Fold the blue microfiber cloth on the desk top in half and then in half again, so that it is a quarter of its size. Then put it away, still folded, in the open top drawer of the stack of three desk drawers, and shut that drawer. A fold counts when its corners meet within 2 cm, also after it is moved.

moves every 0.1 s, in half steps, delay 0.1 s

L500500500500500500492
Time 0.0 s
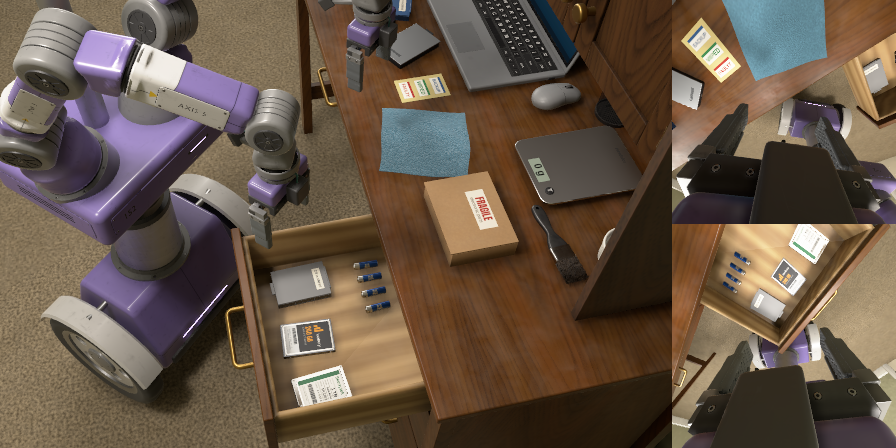C554 R476746431500600500445500416094e405668444 L515746519500600500446500416094e453663553

L508502500500506500500
L518506500500516500477
L534512497500530500500
L548516497500542500460
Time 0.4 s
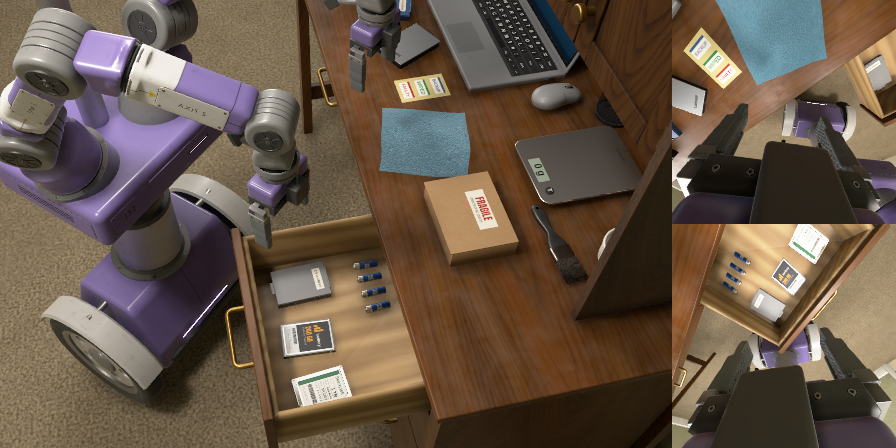C554 R476746431500600500445500416094e405668444 L519747519500600500436500423084e456665552

L558520497500550500500
L562522497500554500473
L564524497500556500500
L566528497500558500490
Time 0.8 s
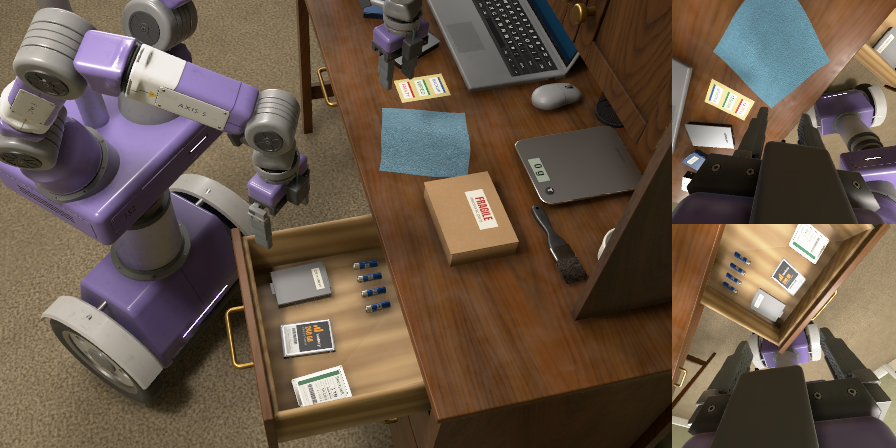C554 R476746431500600500445500416094e405668444 L532751518500600500412500453043e467672547

L566532497500558500500
L564534497500556500495
L556530497500550498500
L548526497500542498500
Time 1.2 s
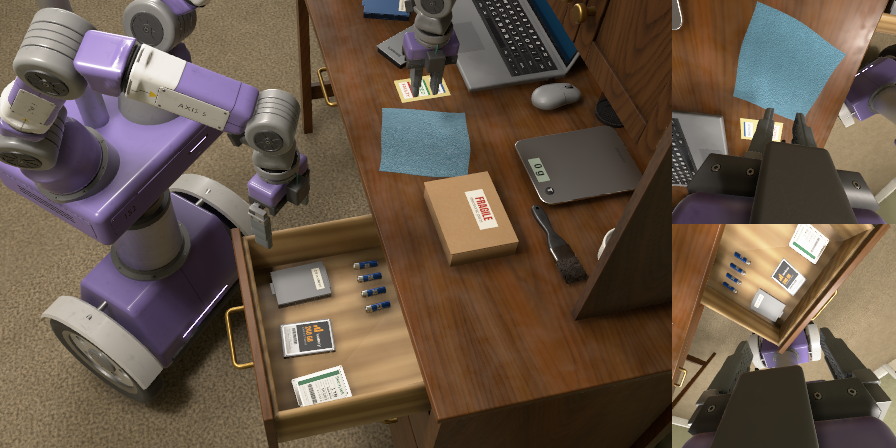C554 R477746431500600500445500416094e405668444 L546758518499600500400499492028e478684544

L534518497500530498500
L520510498500518500500
L510504500500508500500
L504502500500502500497
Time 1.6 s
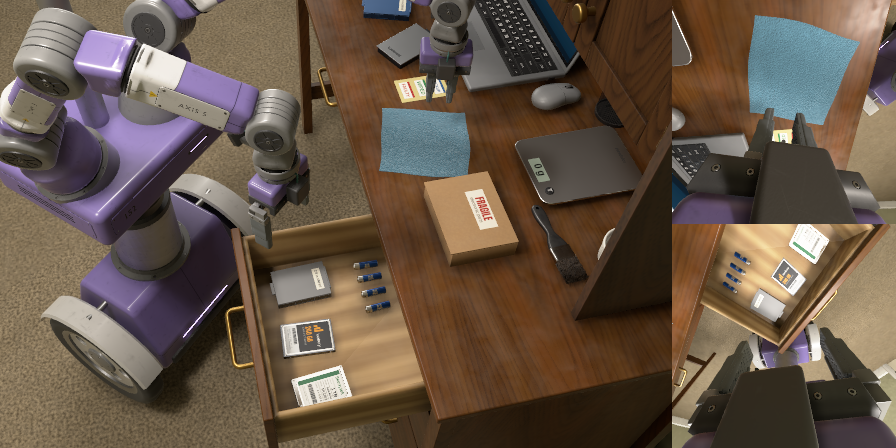C554 R476746431500600500445500416094e405668444 L551761517500600500400499508028e482689542

L500500500500500500497
L500500500500500498497
L500500500500500498497
hold
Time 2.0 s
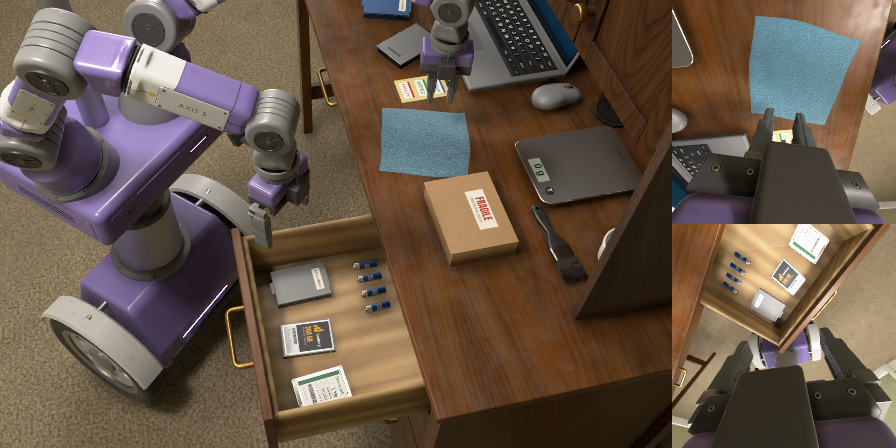C554 R476746431500600500445500416094e405668444 L551761517500600500400500508025e482689542

hold
hold
L486512496
L470528491
L456540485
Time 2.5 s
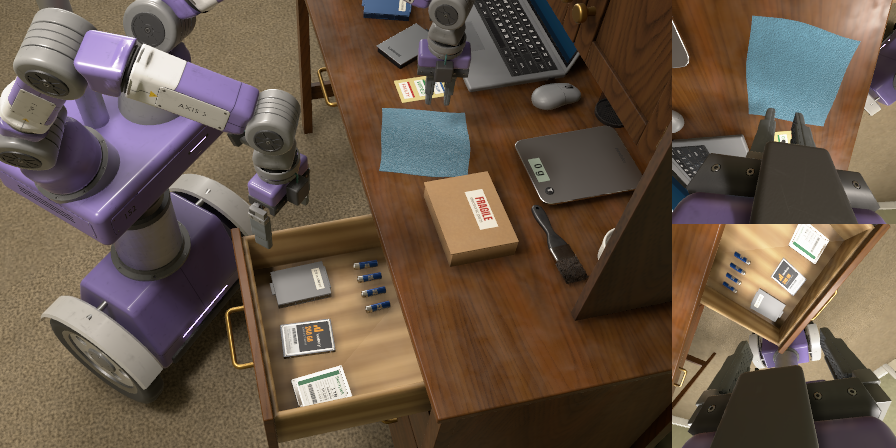C554 R476746431500600500445500416094e405668444 L549763517500600500400500508025e481688543

L446550483
L442554481498500502500
L444554483
L460550487
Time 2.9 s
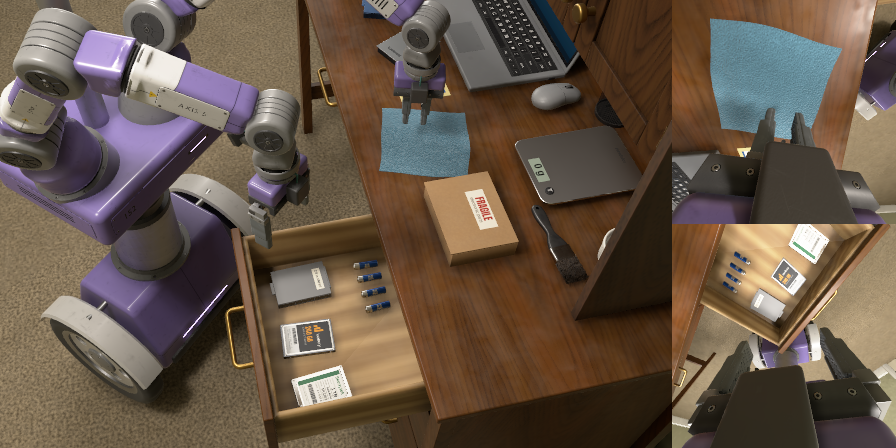C554 R476746431500600500445500416094e405668444 L536775513500600500400500508025e477683544

L476544493
L490538496
L496530500
L500516500
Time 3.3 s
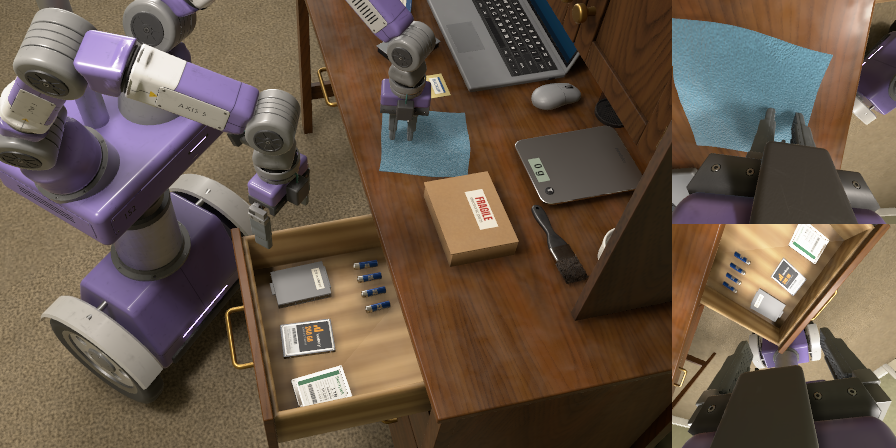C554 R476746431500600500445500416094e405668444 L533783512499600499400499508025e478684543

hold
L500500500
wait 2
L502502500
L502504500
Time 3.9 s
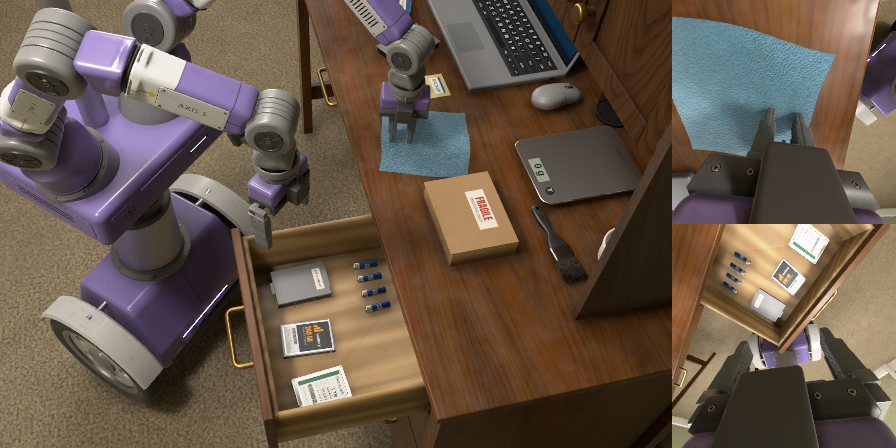C554 R476746431500600500445500416094e405668444 L533784512499600499400499508025e479685543

L500506500
L500506500
L500506500
L500504500
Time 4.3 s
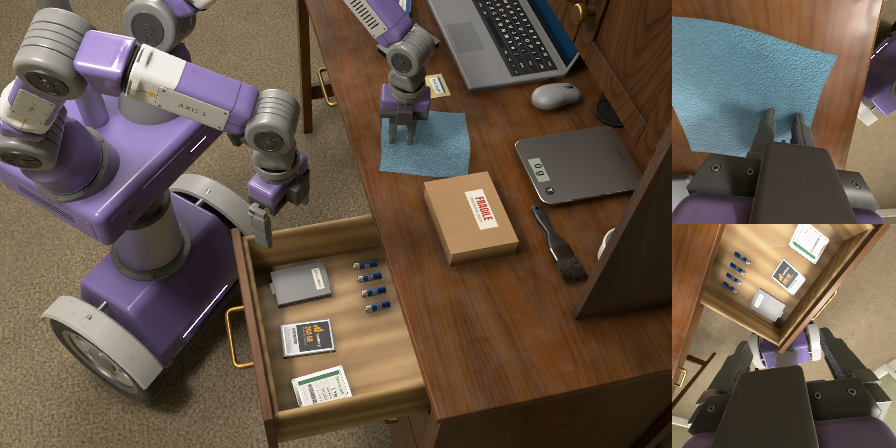C554 R476746431500600500445500416094e405668444 L533785512499600499400499508025e479685543

L500506500
L500508500
L500500500
hold
hold
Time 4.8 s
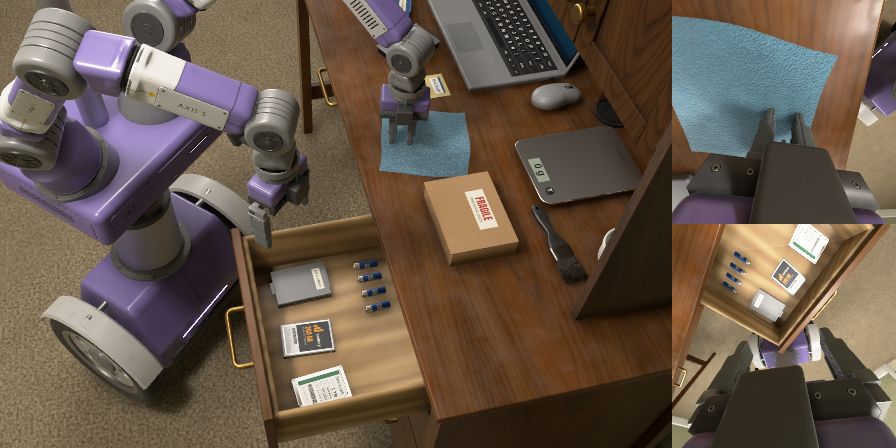C554 R477746431500600500445500416094e405668444 L533785512499600500400499508025e479685543

hold
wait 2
L500502500
L498504500
L488504498
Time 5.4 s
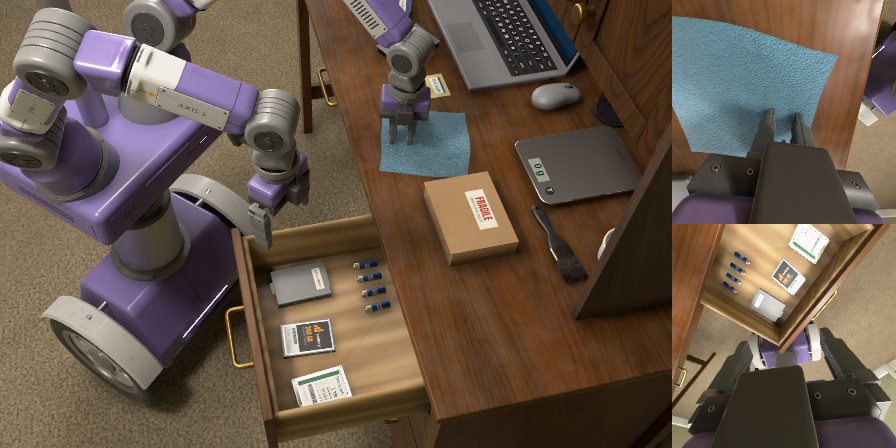C554 R476746431500600500445500416094e405668444 L533785512499600499400500508025e479685543

L478504496
L472504495
L474502495
L484488496
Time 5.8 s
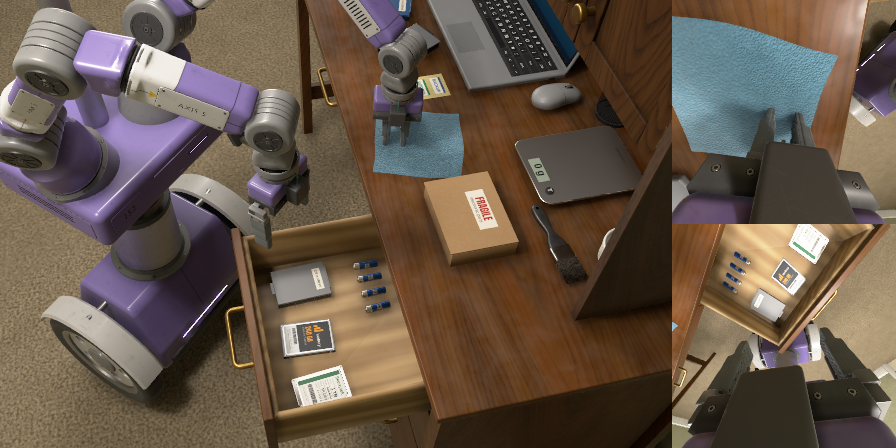C554 R476746431500600500445500416094e405668444 L529785511500600499400500508025e477683543

L496472500
L514452504
L530440507
L550432513
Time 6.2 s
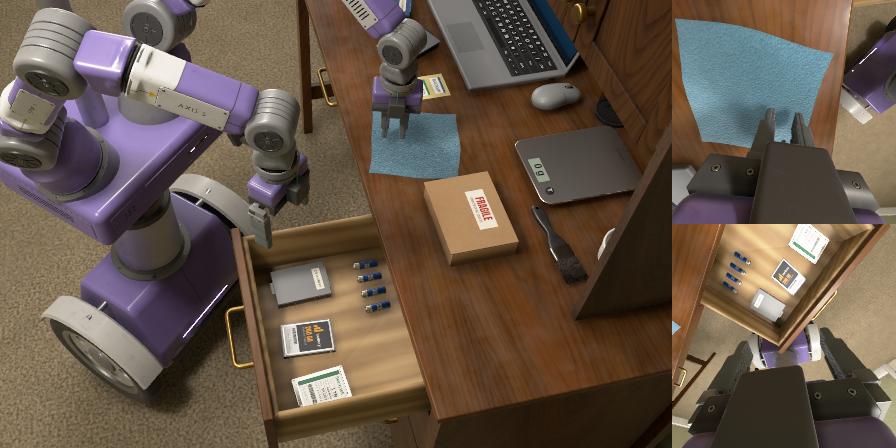C554 R476746431500600500445500416094e405668444 L531776511499600499400500508025e475680544

L564430517502500498500
L564438517
L554450513
L536468509
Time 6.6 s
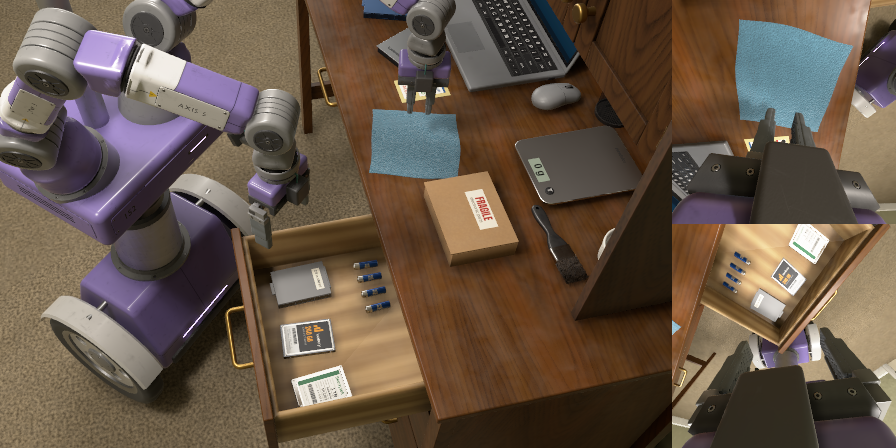C554 R476746431500600500445500416094e405668444 L543763515500600500400500508025e478683544

L520482506
L510492504
hold
hold
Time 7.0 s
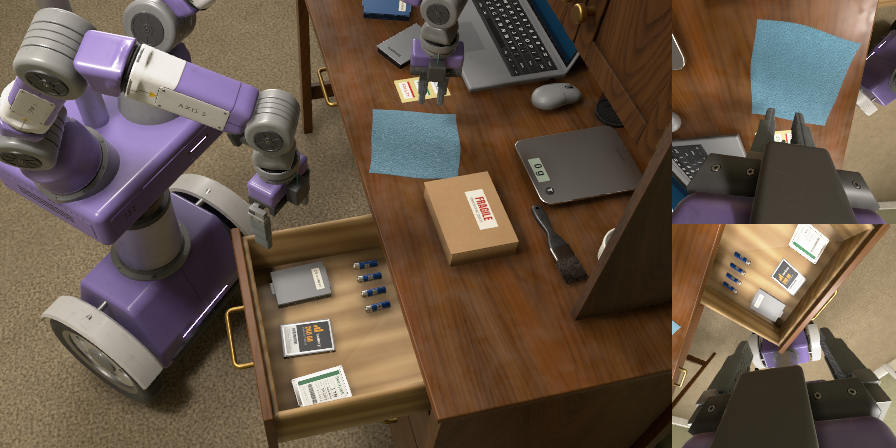C554 R476746431500600500445500416094e405668444 L546760516500600500400500508025e479685543

hold
L510514494
L524532485
L536550479
L541560475
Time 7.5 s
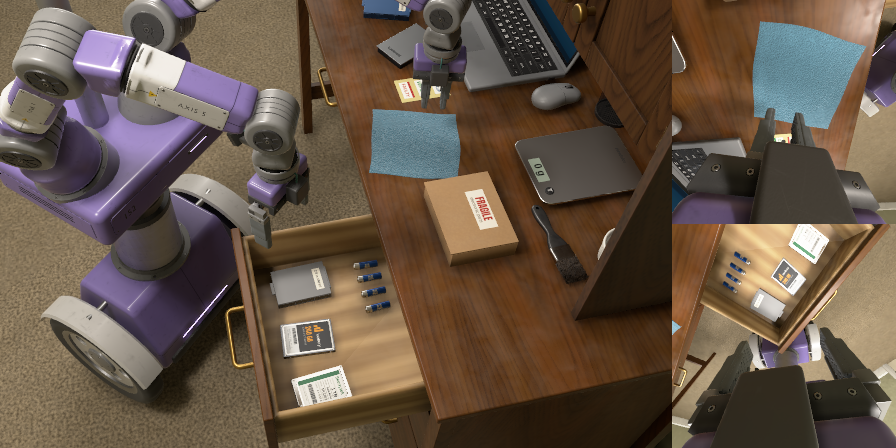C554 R476746431500600500445500416094e405668444 L550765514500600500400500508025e483691540

L539562475
L536558479
L524550485
L512542492
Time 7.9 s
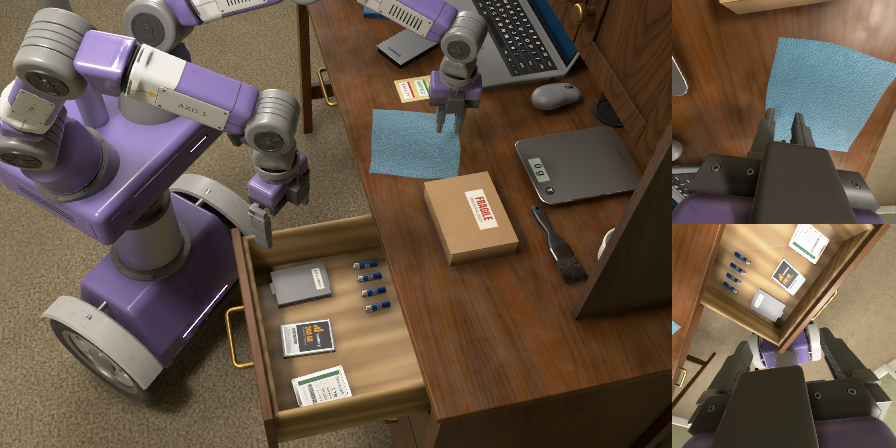C554 R476746431500600500445500416094e405668444 L557776509500600500400500508025e488703535

L506534498
L504528500
L502518500
hold
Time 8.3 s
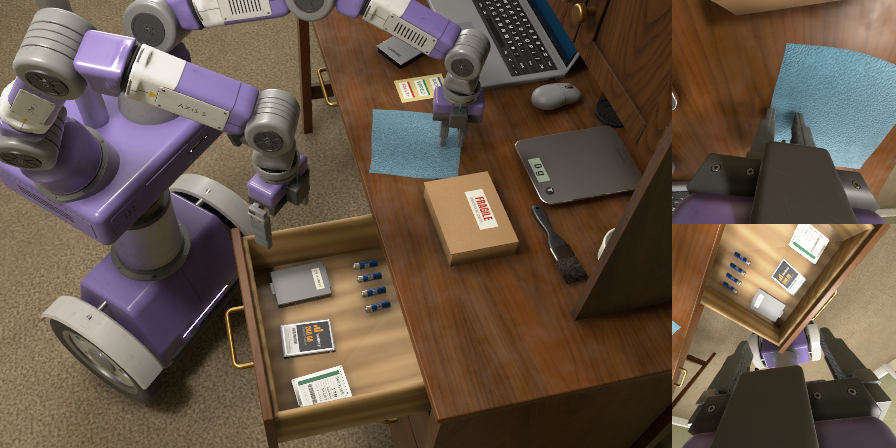C554 R476746431500600500445500416094e405668444 L559784508500600500400500508025e490709533

hold
hold
L500504500
L500506500498500500495
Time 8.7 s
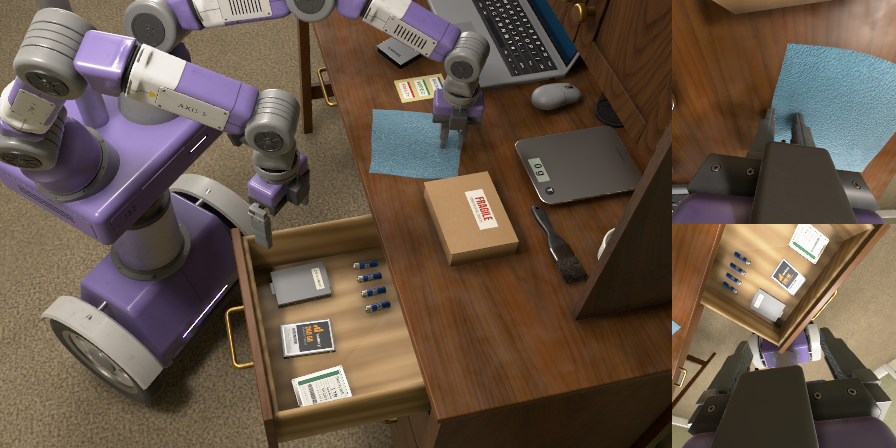C554 R476746431500600500445500416094e405668444 L559785508500600500400500508025e490709533

hold
L500504500500500502490
L500504500502500502490
L498504500500500500492
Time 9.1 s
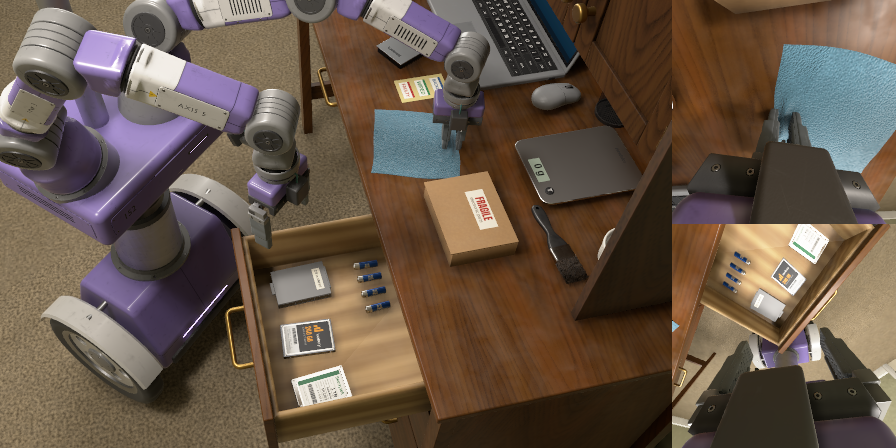C554 R476746431500600500445500416094e405668444 L559785508500600500400500508015e490710533

hold
L498504500500500502492
L500504500500500502492
L500504500500500500495
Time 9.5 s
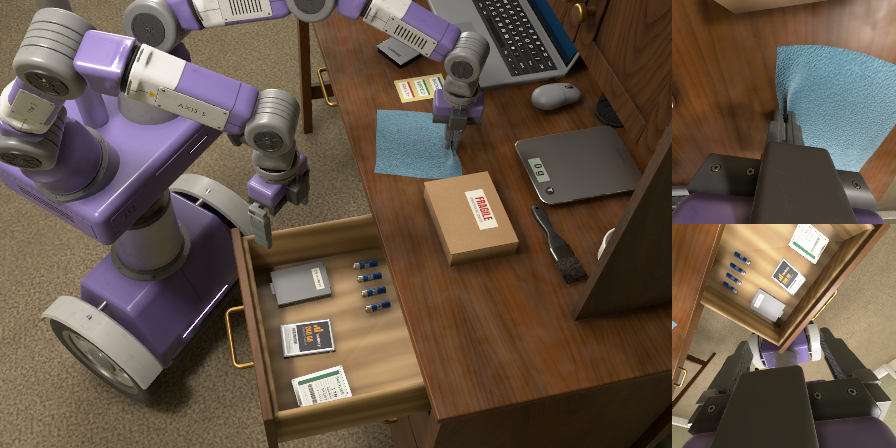C554 R476746431500600500445500416094e405668444 L559785508500600500400500508004e490709533

hold
hold
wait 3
L494492500500498494500
L488482500500498486500
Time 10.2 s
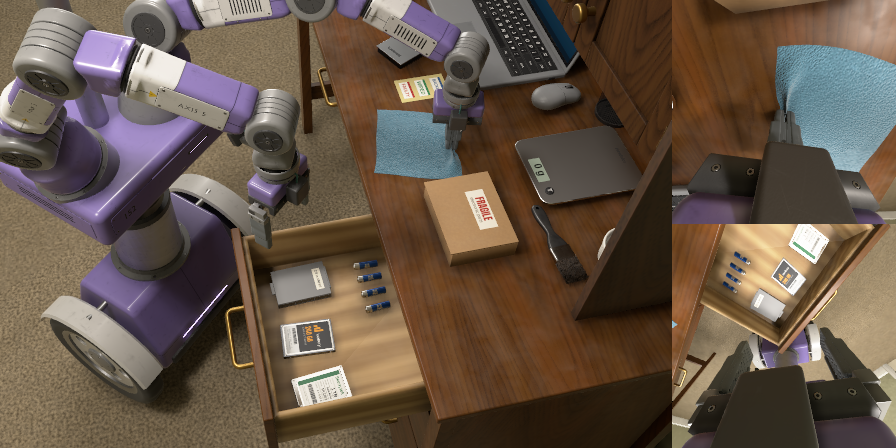C554 R476746431500600500445500416094e405668444 L559785508501600500400501508002e490707534

L484474502499500472500
L482476502499500462500
L474478503497500456500
L464482503497500452500
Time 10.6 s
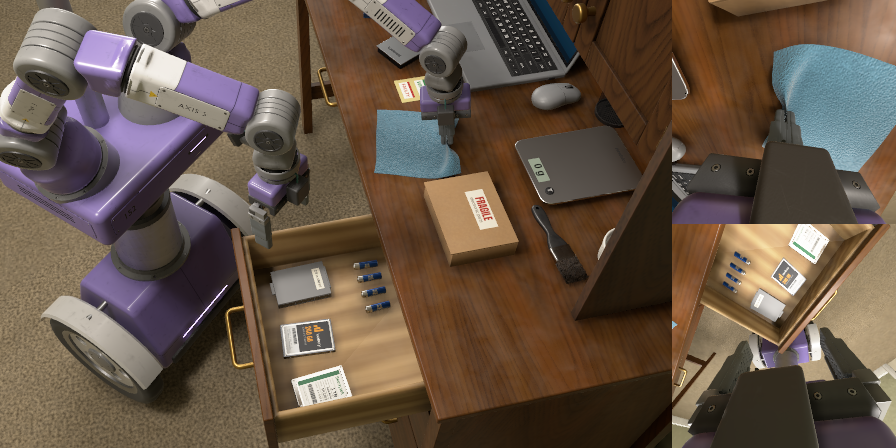C554 R476746431500600500445500416094e405668444 L555780509523597499403523507002e480687538

L464486503497502458500
L470492499497502470500
L478500500498500480500
L478502500498500484500
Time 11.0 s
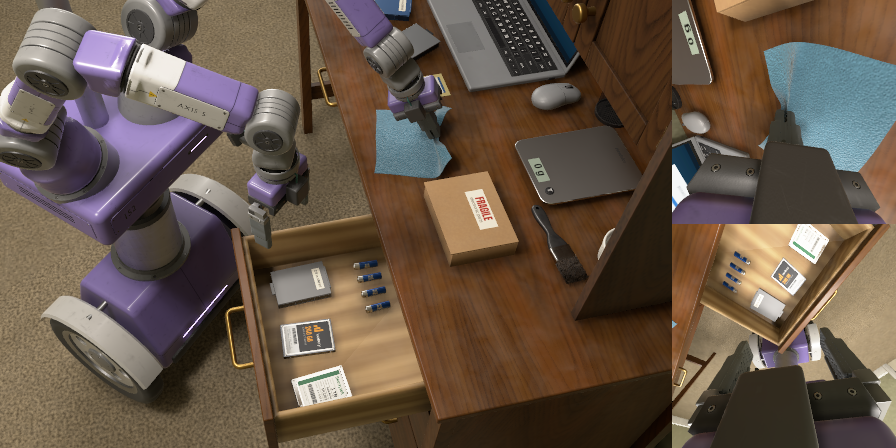C554 R476746431500600500445500416094e405668444 L549778509549587497413549507002e469675532

L478504500500500484500
L474502501500500482500
L470496503498498480500
L466490503498498478500
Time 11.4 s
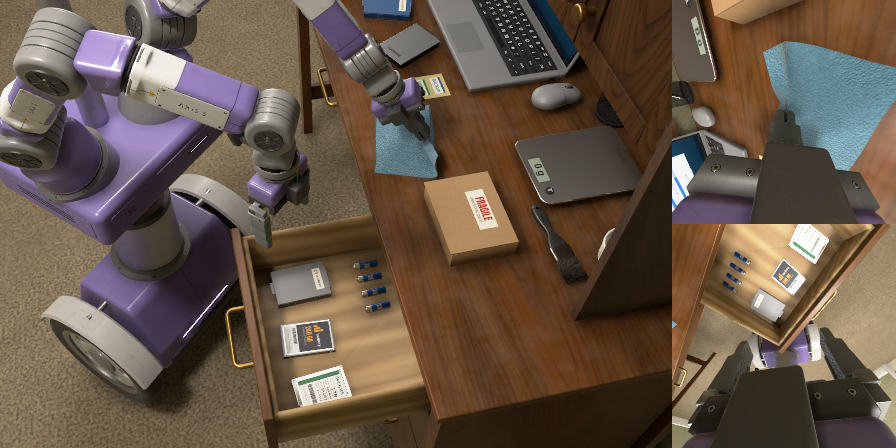C554 R477746431500600500445500416094e405668444 L543779509559581495419559507002e457676508

L464490505499500476500
L458496505500500480500
L454504505500500486500
L458508505
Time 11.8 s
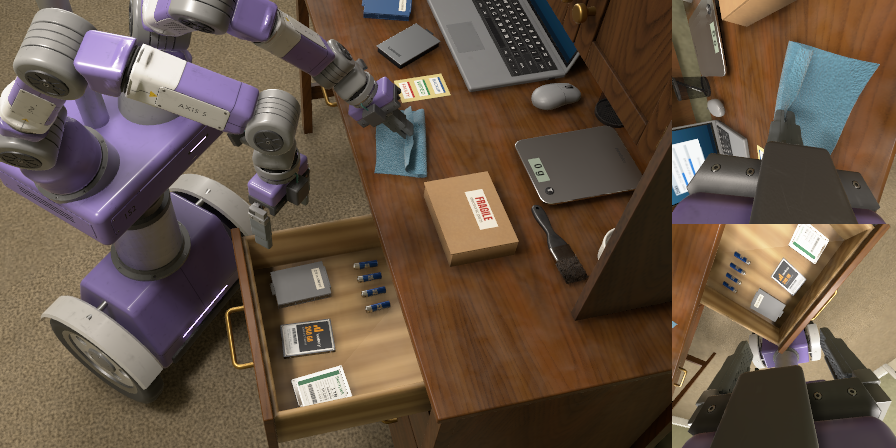C554 R476746431500600500445500416094e405668444 L534778510570571495429570505002e444684488

L466508505500500498500
L482506502
hold
hold
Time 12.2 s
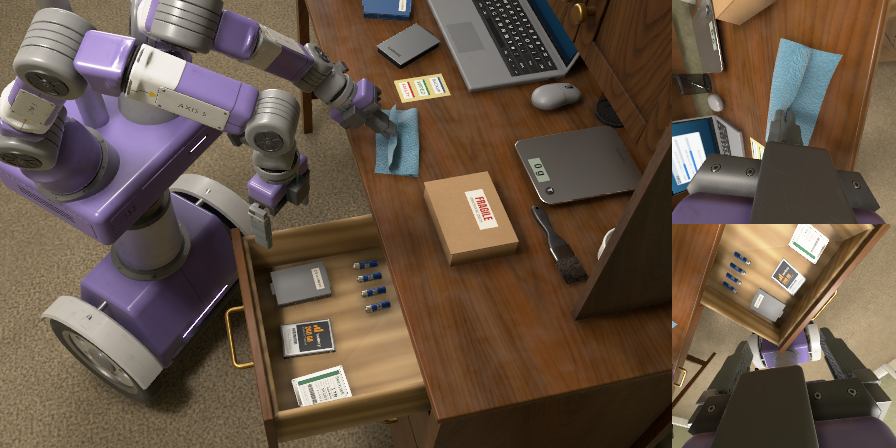C554 R476746431500600500445500416094e405668444 L528779511571570495430571505002e441686485

hold
L500500500
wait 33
L490506500
L482510502500500498518
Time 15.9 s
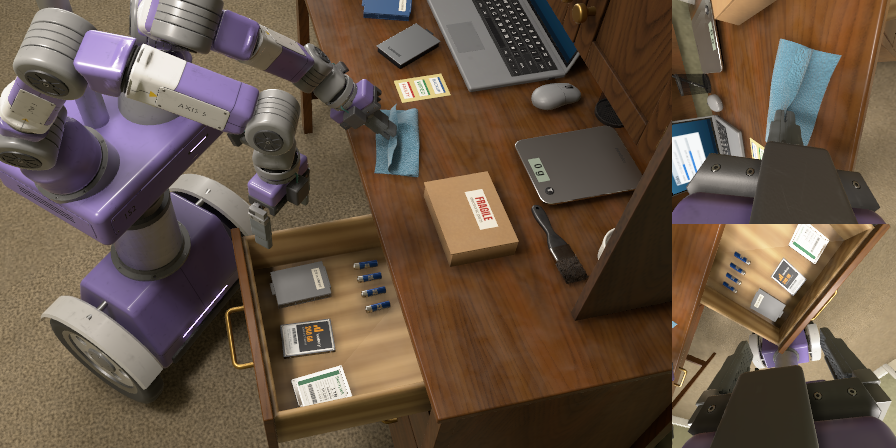C554 R476746431500600500445500416094e405668444 L528779511571570495430571505002e441685485

L486508502
hold
hold
hold
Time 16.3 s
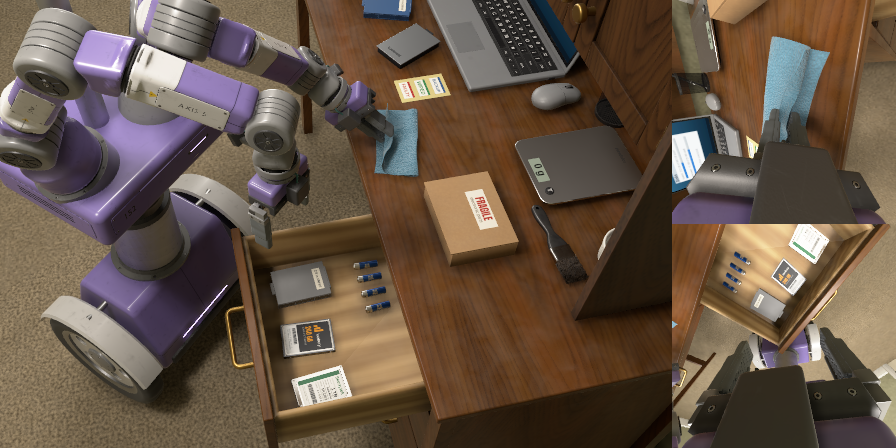C554 R476746431500600500445500416094e405668444 L526780511572570494431572505020e440687483

hold
L498498500
L488488500
L478478500
L474470499498496502500
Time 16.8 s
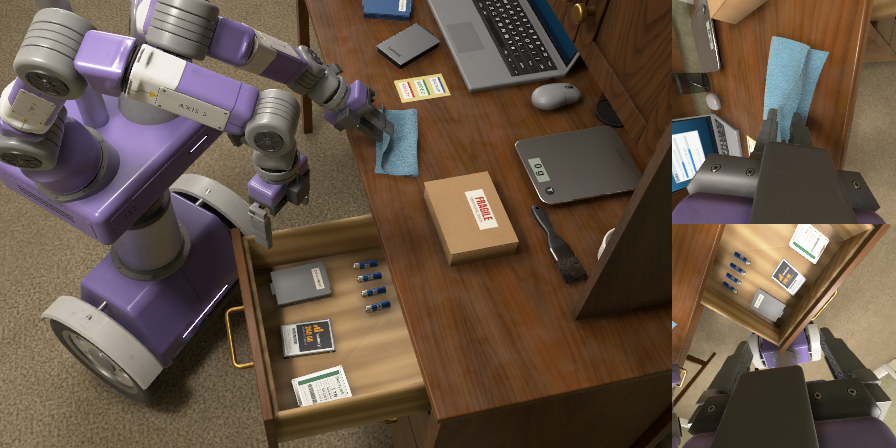C554 R477746431500600500445500416094e405668444 L524779511572570495431572506020e437685484

L478468494496490506503
L488476492490474512500
L498488490482458518505
L508494486480448522500
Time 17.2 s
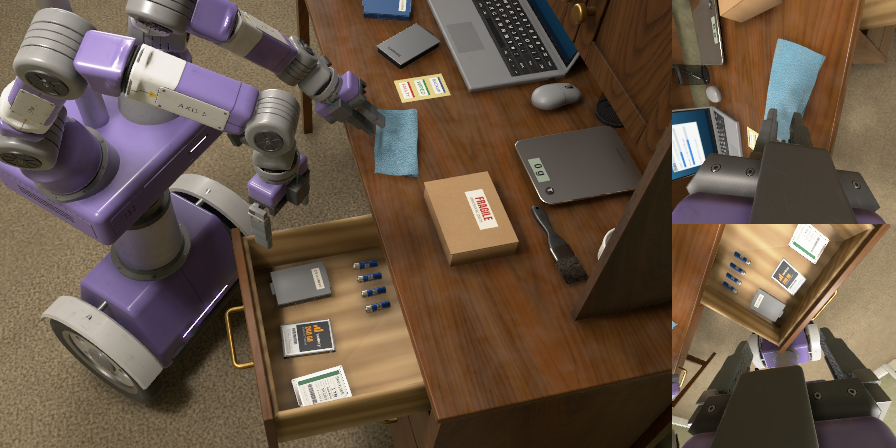C554 R476746431500600500445500416094e405668444 L520773510569573498427569496020e433677490

L512496484479444524504
L512494480479444526500
L512494480479446526500
L512494480479446526500
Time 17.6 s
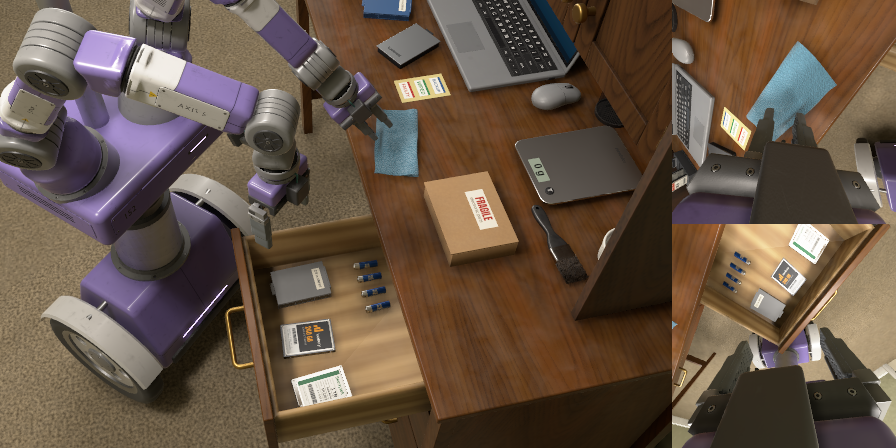C554 R476746431500600500445500416094e405668444 L523772506550586511427549452028e444667509

L512494478479446526505
L511494476479446524500
L511494476481446524500
L509494476481446526500
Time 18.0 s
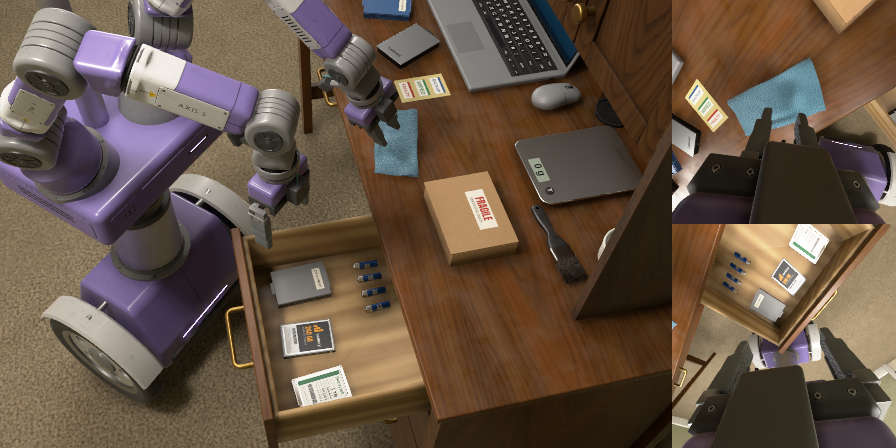C554 R476746431500600500445500416094e405668444 L525770501528595513447527420033e454670514

L511494474479446524504
L511494476480450522500
L510494478482458520500
L506494484488470514500
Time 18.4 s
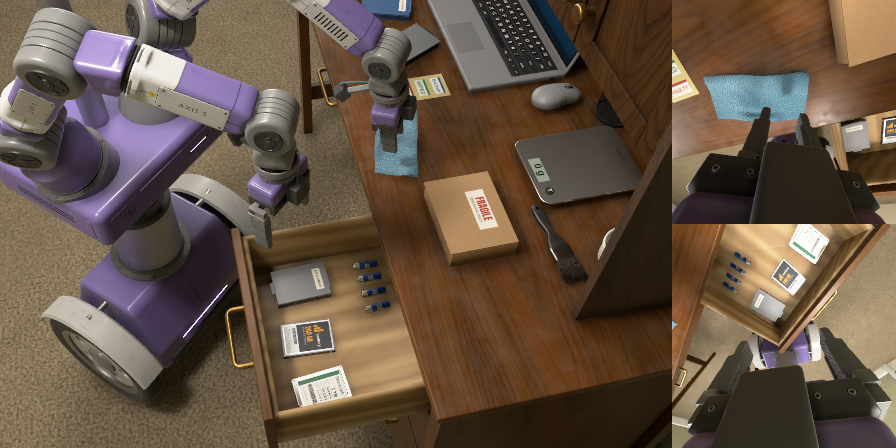C554 R476746431500600500445500416094e405668444 L528769496507600505478507403037e462676514

L504498490492482508500
L502498496496490504500
L502498498498494502500
hold
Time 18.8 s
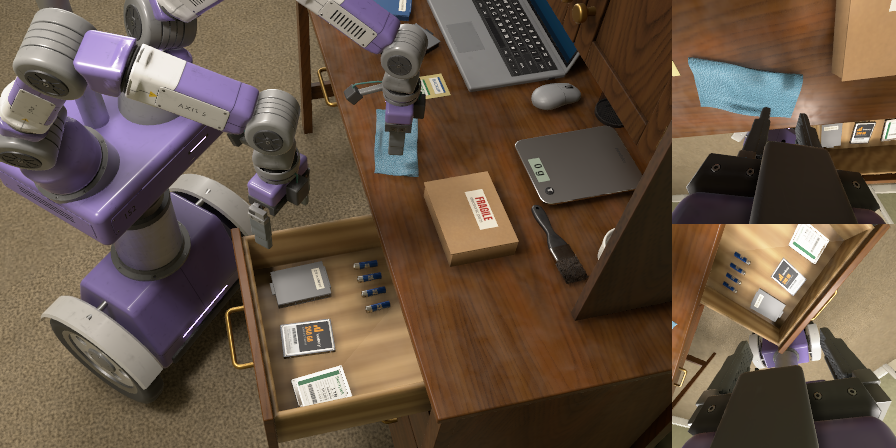C554 R476746431500600500445500416094e405668444 L528768494500600501491501400037e464677515

hold
hold
L504518498500498500500
L506536494502498500500
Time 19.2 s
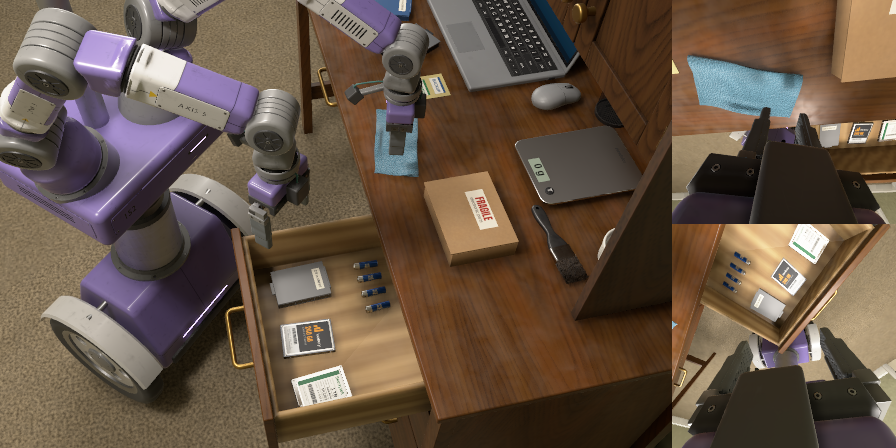C554 R476746431500600500445500416094e405668444 L529769493500600500492500400037e465678514

L508550490504496500500
L510554488506496500500
L508548492
L506536494502498500500
